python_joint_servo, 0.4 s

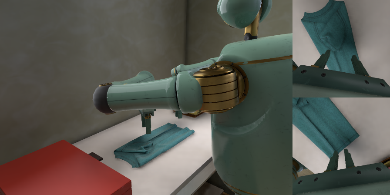R joints 88 40 -90 111 112 -98 42, 449 -140 859, -4 9 -100, 86 -51 -8, 20. L joints 90 24 -90 98 115 -107 -15, 474 74 863, -4 1 -100, 83 -56 -4, 67. Torso joints 269. Base. Camera -160 752 1312, 65 -70 -32, -74 -67 -3
right.servo_j([1.535, 0.704, -1.570, 1.938, 1.951, -1.710, 0.726])
right.gripper.move(0.020)
left.servo_j([1.563, 0.419, -1.571, 1.715, 2.013, -1.861, -0.270])
left.gripper.move(0.067)
torso.move(0.269)
base.move(0.000, 0.000, 0.000)

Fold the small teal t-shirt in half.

right.servo_j([1.537, 0.771, -1.607, 2.108, 1.818, -1.653, 1.066])
right.gripper.move(0.025)
left.servo_j([1.537, 0.321, -1.535, 1.612, 1.994, -1.897, -0.525])
left.gripper.move(0.058)
